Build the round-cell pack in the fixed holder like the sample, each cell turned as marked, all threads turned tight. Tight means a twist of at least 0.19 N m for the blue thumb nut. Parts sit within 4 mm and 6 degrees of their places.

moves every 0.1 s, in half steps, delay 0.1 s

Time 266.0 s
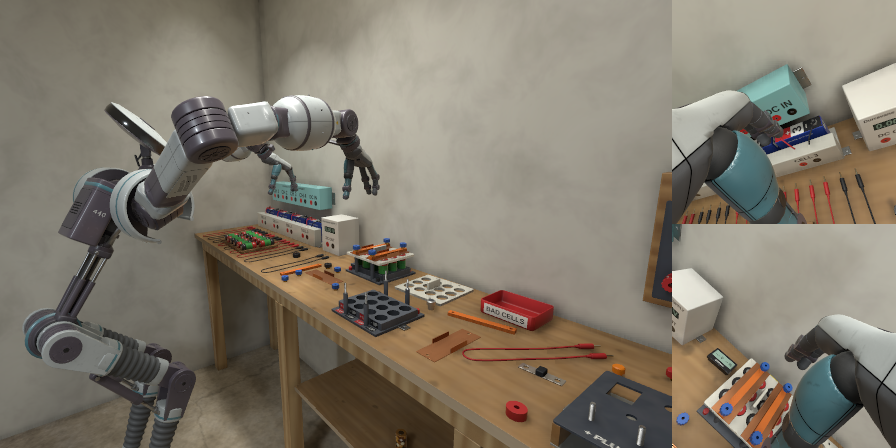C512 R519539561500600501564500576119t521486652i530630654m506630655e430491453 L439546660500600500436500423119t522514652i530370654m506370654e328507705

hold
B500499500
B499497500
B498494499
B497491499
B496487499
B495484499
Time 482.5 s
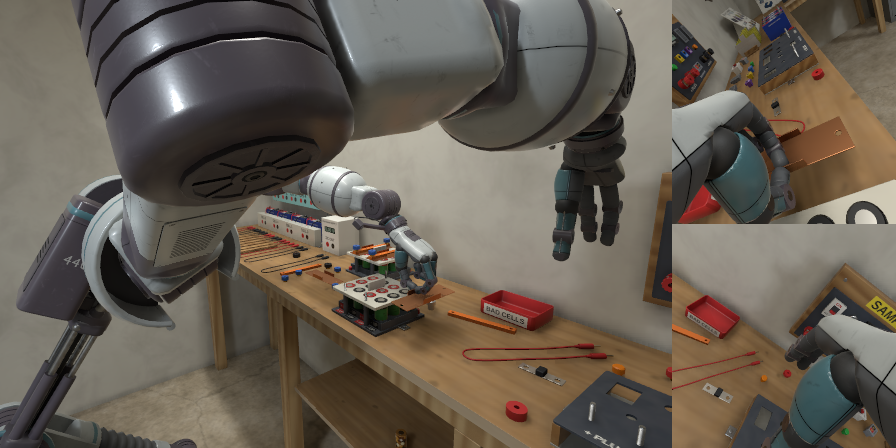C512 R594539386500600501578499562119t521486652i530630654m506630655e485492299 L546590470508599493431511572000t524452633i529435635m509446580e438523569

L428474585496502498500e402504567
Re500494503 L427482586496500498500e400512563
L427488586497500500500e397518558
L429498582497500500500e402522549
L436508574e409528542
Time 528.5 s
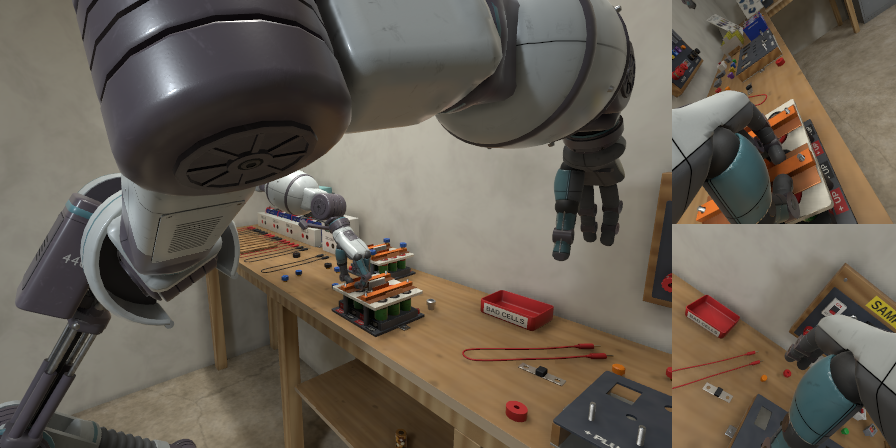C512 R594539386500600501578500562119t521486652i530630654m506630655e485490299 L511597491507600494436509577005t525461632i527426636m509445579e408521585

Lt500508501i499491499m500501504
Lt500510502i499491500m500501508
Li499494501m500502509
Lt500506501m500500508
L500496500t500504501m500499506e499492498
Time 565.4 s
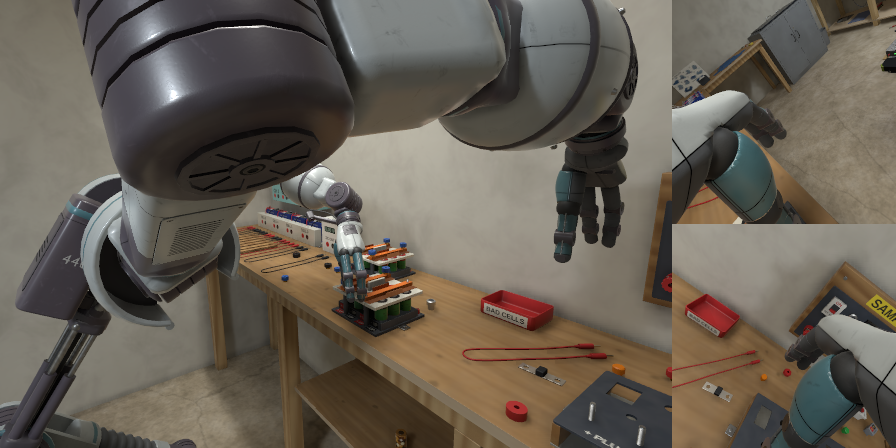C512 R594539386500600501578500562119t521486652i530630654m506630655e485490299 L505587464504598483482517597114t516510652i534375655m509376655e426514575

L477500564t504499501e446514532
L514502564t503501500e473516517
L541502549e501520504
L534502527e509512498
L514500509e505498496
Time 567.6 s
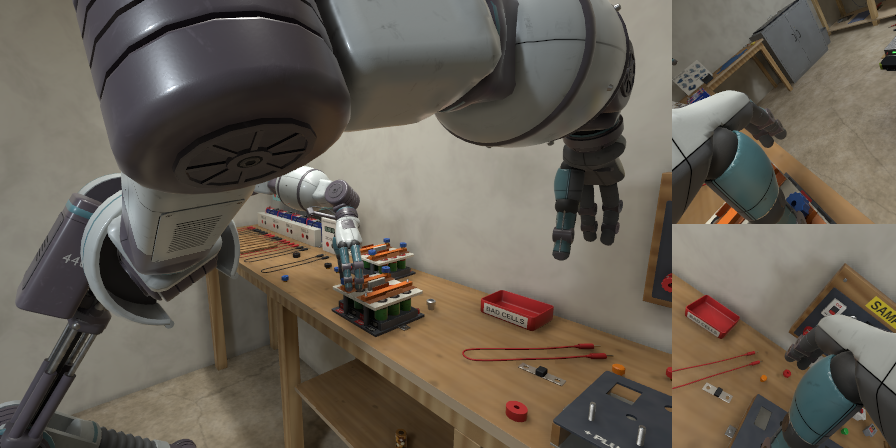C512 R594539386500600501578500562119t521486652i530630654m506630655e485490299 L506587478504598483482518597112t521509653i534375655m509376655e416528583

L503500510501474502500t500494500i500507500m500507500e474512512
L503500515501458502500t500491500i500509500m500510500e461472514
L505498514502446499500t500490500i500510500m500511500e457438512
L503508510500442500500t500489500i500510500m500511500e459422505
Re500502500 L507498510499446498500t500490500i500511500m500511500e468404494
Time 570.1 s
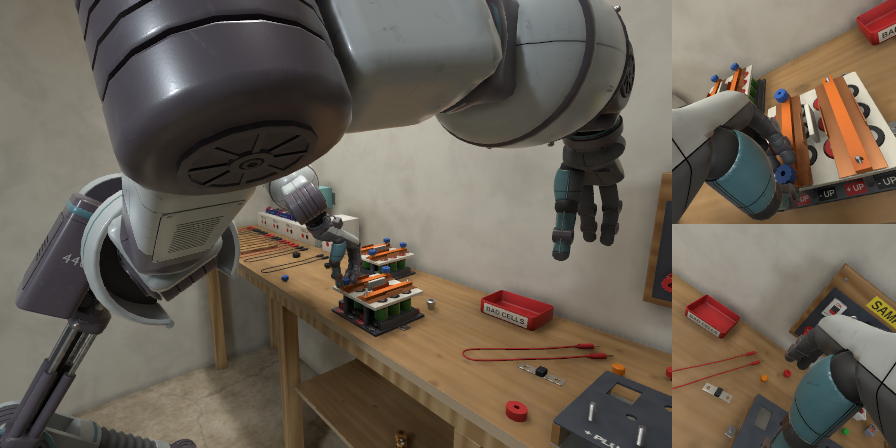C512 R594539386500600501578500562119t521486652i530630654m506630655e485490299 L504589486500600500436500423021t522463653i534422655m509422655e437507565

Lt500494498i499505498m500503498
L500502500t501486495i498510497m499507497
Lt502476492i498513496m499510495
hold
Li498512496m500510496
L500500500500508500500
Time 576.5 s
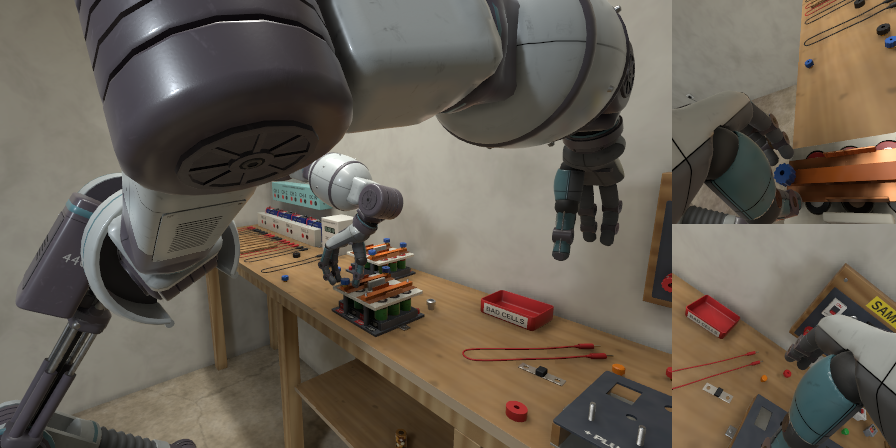C512 R594539386500600501578500562119t521486652i530630654m506630655e485490299 L504590486501600500586499449042t521473654i534412655m509410655e455509547

L500492500
L501484502500498500500t500498500i500502500
L502474503500488500500t500498500
L505466504500474500500t501493499i500503499m500503499
L509464506500454500500t500499500i500501500m500502500e488484507
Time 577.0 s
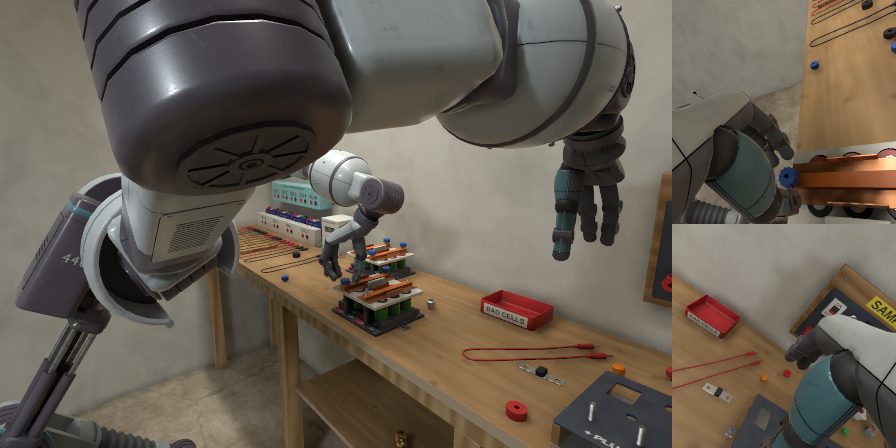C512 R594539386500600501578500562119t521486652i530630654m506630655e485490299 L505585487501600500589499455037t521470653i533414655m509412654e455508548

L511466509500436500500t500501500e486482508
L514470509500424500500i500499500e480488517
L515472511500420500500e475490523
L517474513498418501500e470494530
L517474513498416501500e463492534
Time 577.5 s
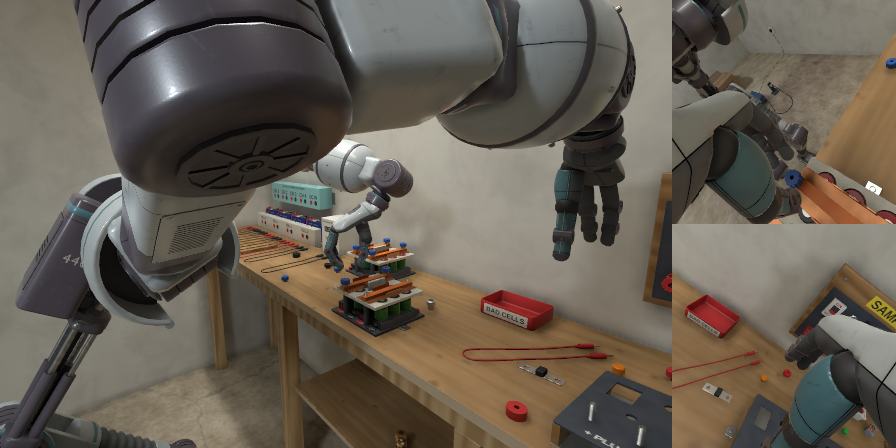C512 R594539386500600501578500562119t521486652i530630654m506630655e485490299 L508577489501600501599499517035t521470653i533414654m509414654e450504551

L517474513499416498500e457508546
L517474513499418498500e451522555
L518476514499418498500e450528557
L518476514499416498500e441518555
L518476514499416498500e438500548
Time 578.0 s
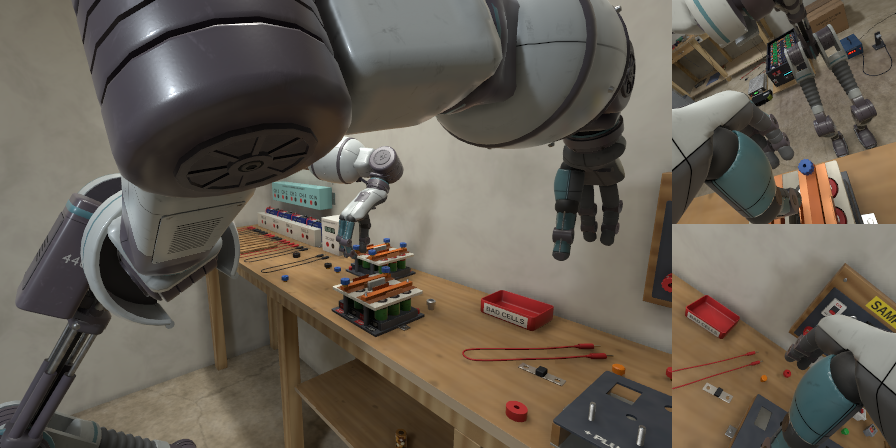C512 R594539386500600501578499562119t521486652i530630654m506630655e485490299 L513569493500600502552498586036t521470653i533414654m509414654e436507565

L518474514499416498500e434504548
L518474514499416498500
L518478514499418498500
L518476514499418496500e430448519
L518478514499416496500e433454517
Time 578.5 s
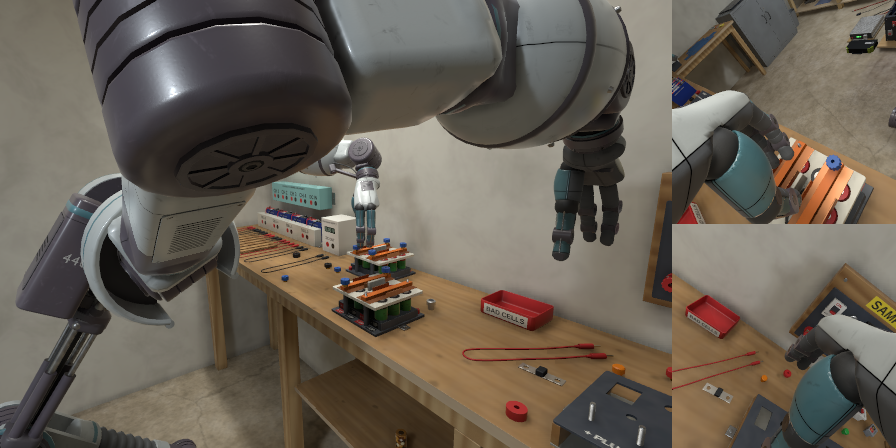C512 R594539387500600501578500562119t521486652i530630654m506630655e485490299 L518563496498600502477498597036t521470653i533414654m509414654e420501574

L518478514500416497500e440452509
L519482516500418497500e444428491
L522482516499418496500e451394464
L522484516500420497500e461376440
L519488513502428496500e476376423
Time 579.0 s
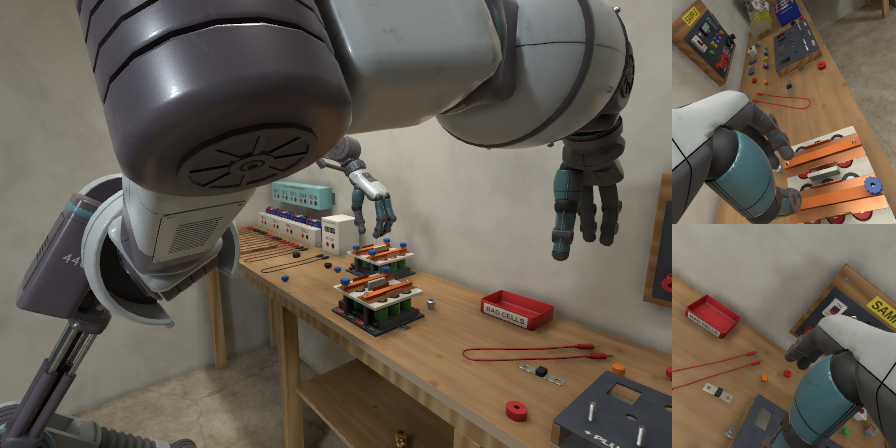C512 R594539387500600501578500562119t521486652i530630654m506630655e485490299 L524557501498600500416498554036t521470653i533414654m509414654e407479568

L517494513502438496500e487392418
L517496513503444498500e498430440
L518502514502442499500e510468466
L518506514502440499500e517484475
L516510515502438499500e525490477
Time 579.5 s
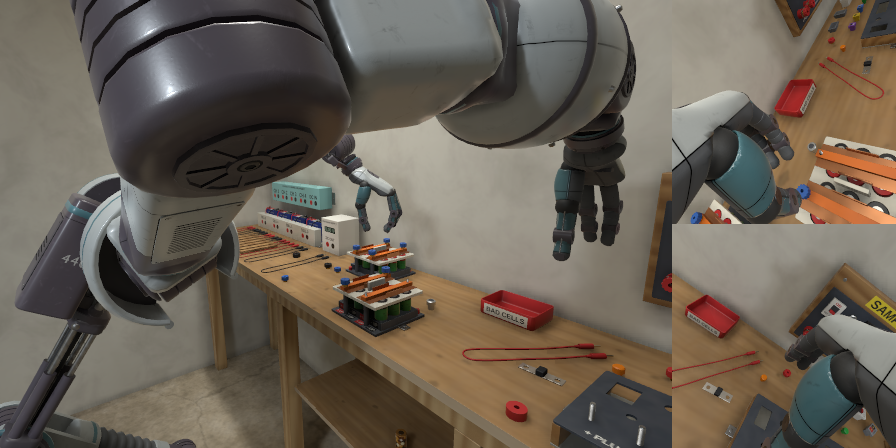C512 R594539386500600501578500562119t521486652i530630654m506630655e485490299 L528556504499600499400499506036t521470653i533414654m509414654e406464556

L515516511504430499500e541506485
L517520510504422499500e558532497
L516528508504418499500e574554506
L516532508503418498500e583570509
L512534506503418500500e591584505
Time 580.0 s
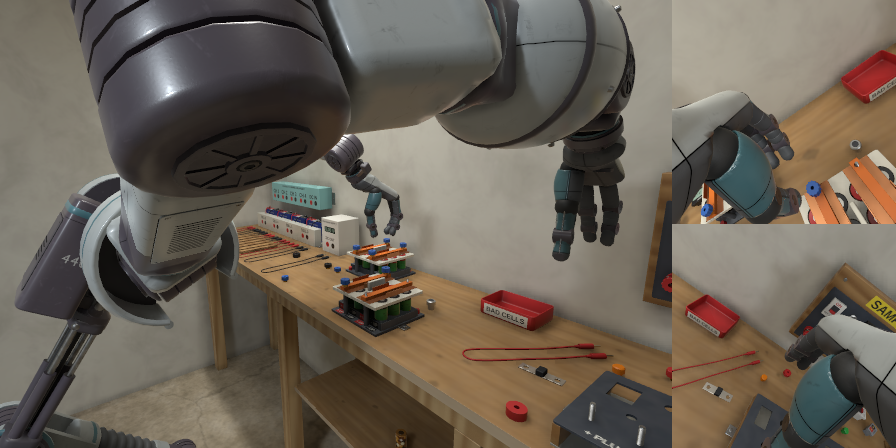C512 R594539386500600501578499562119t521486652i530630654m506630655e485490299 L533562507500600498424499435036t521470653i533414654m509414654e423473555

L509534506503418500500e596600502
L507536502503418500500e591584485
L506536501503416500500
L504536499504416502500
L503538498504420502500e566510437
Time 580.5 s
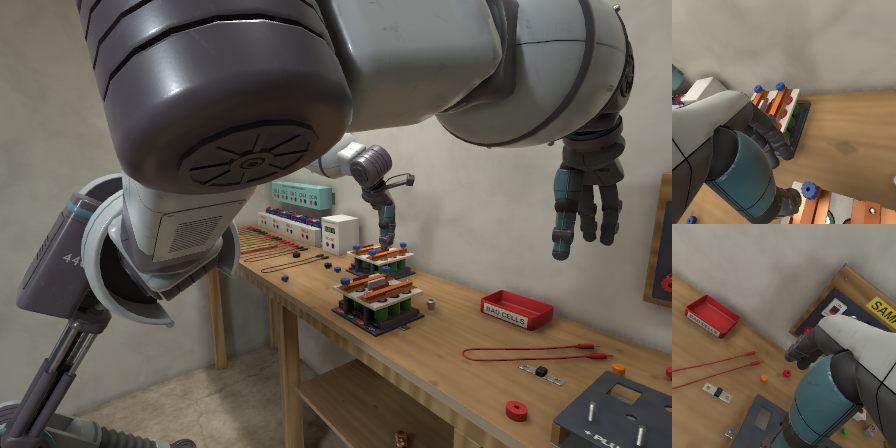C512 R594539387500600501578500562119t521486652i530630654m506630655e485490299 L535570508501600498484498401036t521470653i533414654m509414654e440489552

L503546500504432502500e552514449
L503550500503448500500e542526466
L501552502501468502500
L500540503501484502500
L501524502
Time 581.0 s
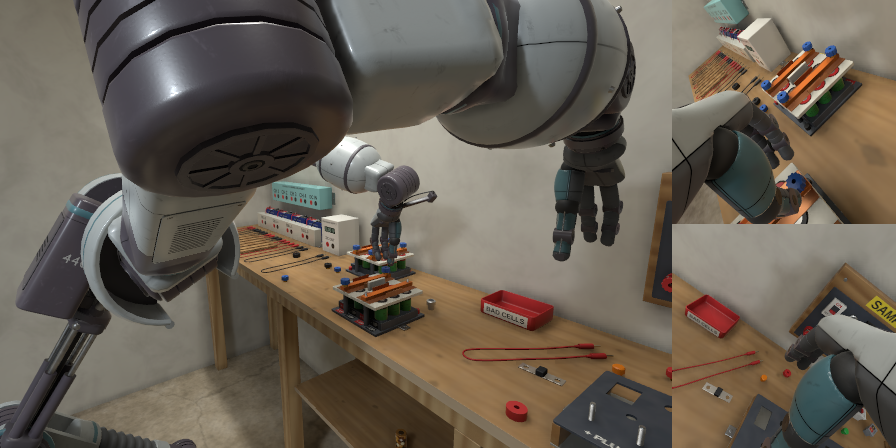C512 R594539386500600501578500562119t521486652i530630654m506630655e485490299 L535583509501600500533500406036t521470653i533414654m509414654e454497542

L500506500
hold
hold
hold
hold
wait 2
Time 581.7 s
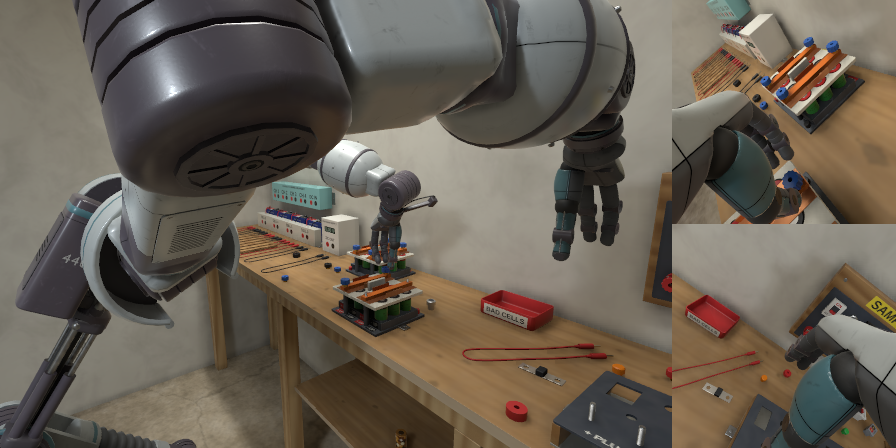C512 R594539386500600501578500562119t521486652i530630654m506630655e485490299 L535584509500600500533500406036t521470653i533414654m509414654e455498542

hold
L500506500
L500512500
L499518498
L499522498
L499520498
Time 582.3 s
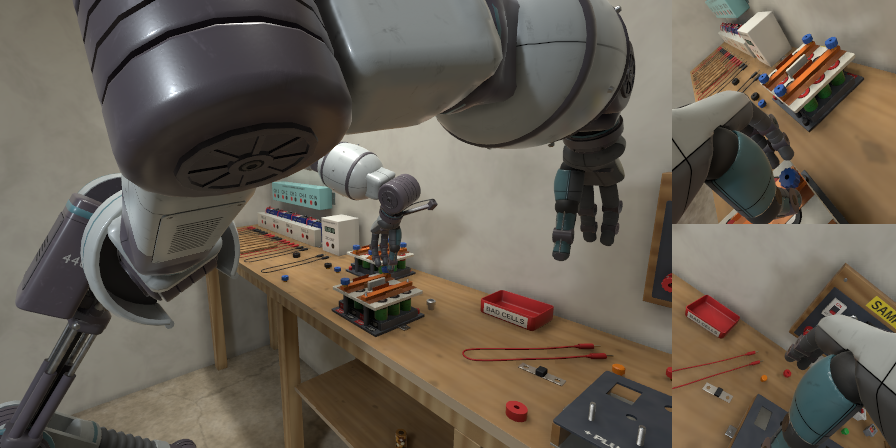C512 R594539386500600501578500562119t521486652i530630654m506630655e485490299 L535587509501600500533500406036t521470653i533414654m509414654e455499542

L500514500t500498500i500501500m500501500
L500506500t500495500i500504500m500505500
Lt500492500i500508500m500508500
Lt500490500i500510500m500510500
Lt500493500
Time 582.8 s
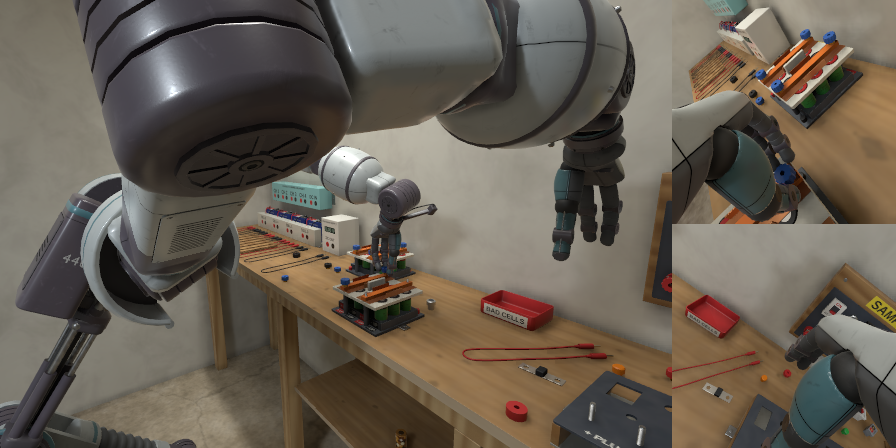C512 R594539386500600501578500562119t521486652i530630654m506630655e485490299 L535589509500600500533500406024t521464653i533419654m509420654e456501542

Lt500496498i500501499m500501499
Lt501488496i499503498m500503498
Lt502480493i498508497m500507496
Lt502480493m500508496
Lt502480493i499510497m499509496
